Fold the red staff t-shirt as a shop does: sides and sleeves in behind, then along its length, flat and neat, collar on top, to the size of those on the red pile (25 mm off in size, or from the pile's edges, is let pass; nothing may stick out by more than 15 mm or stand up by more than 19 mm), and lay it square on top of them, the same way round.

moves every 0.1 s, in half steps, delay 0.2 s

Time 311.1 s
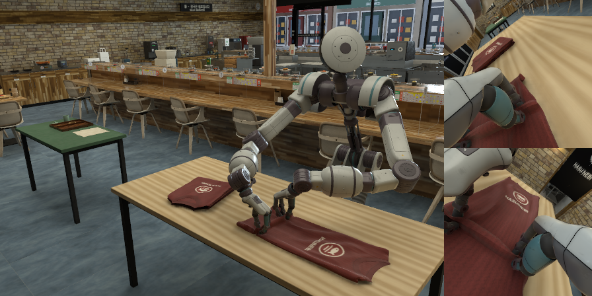C517 R537719636500600500569500428004t521543653i530567655m506569654e541655760 L568719667500600500570500429005t521461654i530435655m506436655e695662637

Lt505459483i498525488m501512494
Lt505460483m501511494
Lm501512494
Ri501474488m501487494 Lt505460483i497526488
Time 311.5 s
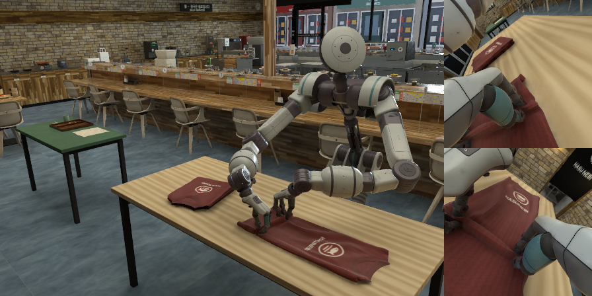C517 R537720636500600500569500428002t521545653i528568655m506567654e541655760 L568719667500600500570499429002t521459654i531437655m505436654e695661637

Rt505536484
Lt505459482m502512494
Lt505458482i497525487m501513494
hold
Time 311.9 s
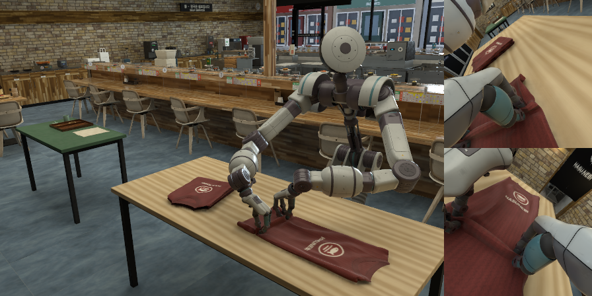C517 R537719636500600500569500428002t521546653i528568655m507567655e541655760 L568719667501600500570499429001t522459654i531439654m506437654e695661637

hold
Lt505457482
hold
Li497526487
Lm504512494
hold
R499504498 L500504500
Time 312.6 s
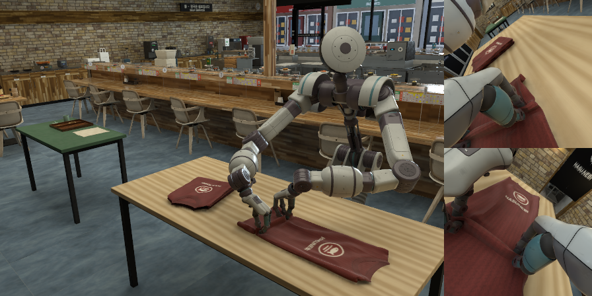C517 R537719636500600500569500428002t521546653i529568655m507567655e541655760 L568719666501600500570499429000t521458654i531438655m504438654e695661637

R499500498 L502500499
R502494496 L505494497
R504486495 L506486494
R507480493 L507480493
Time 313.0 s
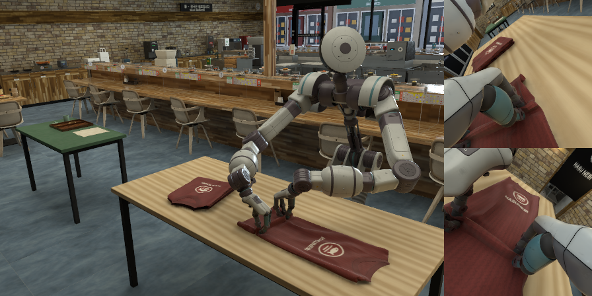C517 R537719636500600500569500428001t521546653i529568655m507567655e540654760 L568719666501600500570499429000t522458654i531437655m506438655e696661637

R508476490 L509476492
R511478488 L511478491
R511478488 L511478488
R512480490 L511480488
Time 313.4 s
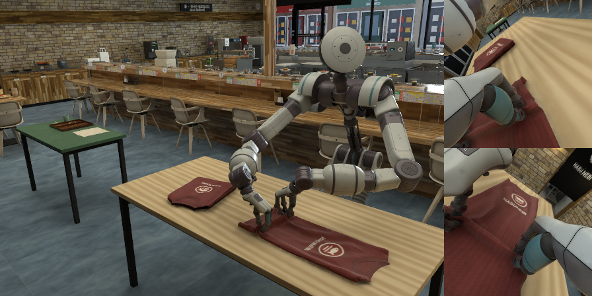C517 R538715634500600500569500428001t521546653i529568655m507567655e540653758 L570715665500600500570499429000t522458654i531437655m507437655e698659635

R511478488e495486492 L511478488
R511480488 L511480488e511484488
R511482488 L513482487
R512488490500498500500 L511486491
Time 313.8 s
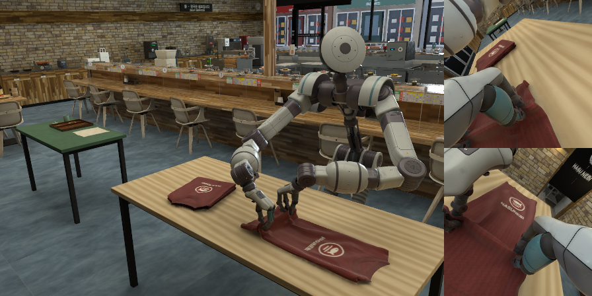C517 R541710631500600500569500428001t521546653i529568655m507567655e539650757 L572710662500600500570500429000t522458654i531437655m507437655e700657633

R508490490 L507490493
R504494495 L506494494
hold
hold
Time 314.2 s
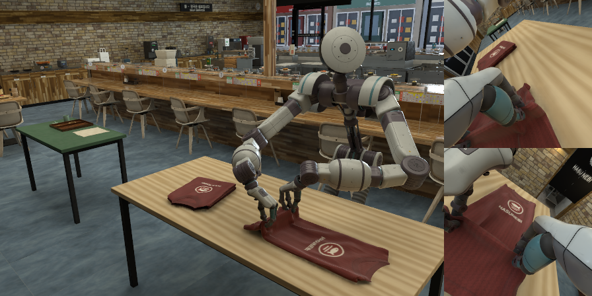C517 R543707629500600500570500428001t521546653i529568655m507567655e540650755 L574707660500600500570500429000t522458654i531437655m507437655e702655632

hold
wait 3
R501496497 L502498499
R504492495 L504494495
R508488490 L508488490
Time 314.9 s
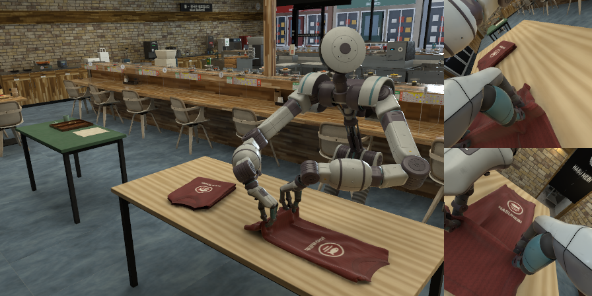C517 R543707629500600500570500428001t521546653i529568655m507567655e540649755 L575707660501600500570499428000t522458654i531437655m507437655e702655632

R511484488499500498500 L511484488
R516480485 L515480486499500498500
R518478484499500498500 L516476485
R519476481497500499500 L519474481499502498500
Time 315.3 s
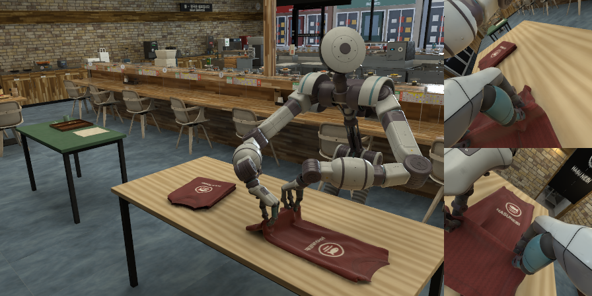C517 R545704627501600499570499428001t521546653i529568655m507567655e540648753 L577704657501600499570499429000t522458654i531437655m507437655e704653631

R519474481 L520474480499502498500
R520472480499500498500 L520474480499500498500
R520472480498500497500 L519474481498500497500
R519474481 L520472480498500497500
